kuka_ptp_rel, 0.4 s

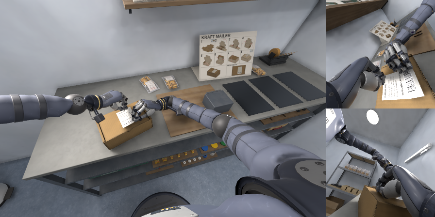R joints 47 19 -63 51 -20 84 83, 495 8 926, -38 85 -37, 6 42 91, 0, tips 15 41 124, 20 53 125, 4 51 125, -13 47 121, -28 50 109. L joints 102 36 -131 99 -35 -2 131, 573 50 936, 18 -28 -94, -51 79 -34, 0, tips 14 -39 124, 21 -48 125, 4 -49 125, -12 -51 122, -27 -53 109. Torso joints 714. Base. Head -16 50. Camera 125 -21 1421, 62 -17 -77, -27 -96 0

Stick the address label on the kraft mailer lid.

R: PTP_REL {A1 0.07, A2 -0.14, A3 0.01, A4 -0.45, A5 0.04, A6 0.29, A7 -0.05}
L: PTP_REL {A1 -2.69, A2 0.05, A3 0.85, A4 -0.44, A5 -0.45, A6 -0.56, A7 -1.58}
